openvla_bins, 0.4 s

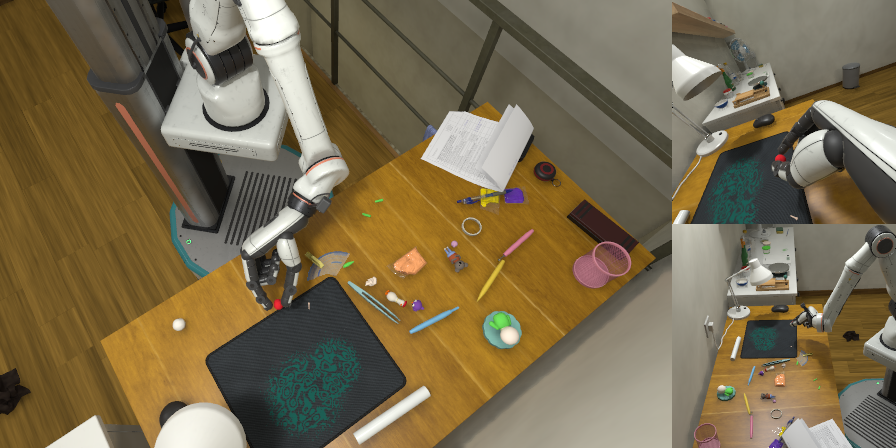R -125 157 917, 11 97 23, -99 13 -7, 4, tips 22 48 176, 22 84 179, 9 62 104, -14 57 92, -30 56 84. Camera 1759, 0 -42 -91

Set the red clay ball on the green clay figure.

203 129 125 123 115 97 6 128 128 128 128 128 128 128 128 128 128 128 128 128 128 128
